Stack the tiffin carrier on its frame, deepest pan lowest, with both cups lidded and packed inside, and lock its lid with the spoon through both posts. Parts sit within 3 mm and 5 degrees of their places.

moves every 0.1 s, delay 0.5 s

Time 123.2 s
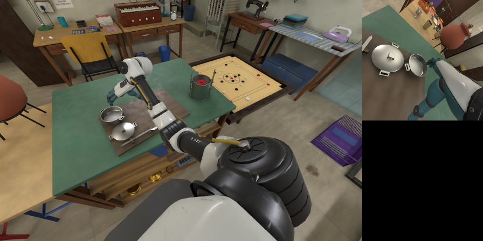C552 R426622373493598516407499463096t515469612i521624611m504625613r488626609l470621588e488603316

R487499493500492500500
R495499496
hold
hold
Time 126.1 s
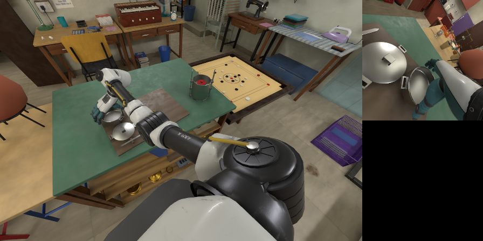C552 R408637364488598513427500431096t503485620i523614617m503616618r486614615l470621588e476593314

Rt497508500i499488502r501488502
Rt499509501i499488502m500495501r502488502
Rt502510503i499489502m500498501r502488502
hold
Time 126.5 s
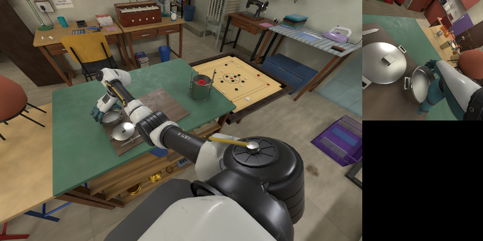C552 R408637364488598512427499431096t494489619i523607620m503610620r485607618l470621588e476592314

R501495499
R501488498
R502473499501501499500
R505454501501503500500
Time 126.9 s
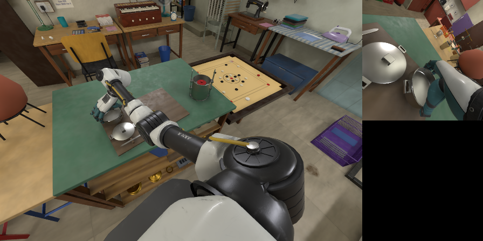C552 R408637364487598512427499431096t491488617i523603621m504607620r486603619l470621588e476592314

R513443505501508500500
R524444510500514500500
R533455514499518500500
R537469517499520500500
